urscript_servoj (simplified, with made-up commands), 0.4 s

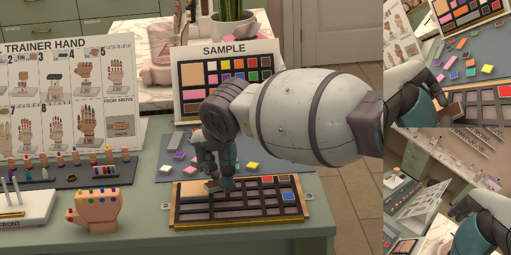R joints 119 54 -54 113 -103 106 -129, 647 -250 466, 0 0 -100, 100 0 0, 119, tips 21 -14 152, 30 130 154, 6 130 155. L joints 101 57 -91 102 96 -46 -25, 703 188 7, 0 0 -100, -44 90 0, 9, tips 24 -36 133, 26 -75 135, 9 -55 78. Torso joints 471. Camera 718 1156 628, 2 -89 -45, -100 2 -10
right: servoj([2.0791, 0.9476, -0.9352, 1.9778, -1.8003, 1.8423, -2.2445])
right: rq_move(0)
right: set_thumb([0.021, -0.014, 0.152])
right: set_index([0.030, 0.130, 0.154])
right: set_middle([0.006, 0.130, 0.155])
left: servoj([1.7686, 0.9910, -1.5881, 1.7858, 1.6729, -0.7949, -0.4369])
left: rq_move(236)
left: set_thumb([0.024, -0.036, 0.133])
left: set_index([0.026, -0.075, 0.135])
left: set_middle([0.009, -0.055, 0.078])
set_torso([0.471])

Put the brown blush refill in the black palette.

right: servoj([2.0791, 0.9478, -0.9349, 1.9768, -1.7997, 1.8421, -2.2451])
left: servoj([1.7389, 0.9129, -1.5204, 1.5261, 1.9552, -1.0016, -0.9807])
left: rq_move(255)
left: set_thumb([0.024, -0.041, 0.131])
left: set_index([0.027, -0.070, 0.133])
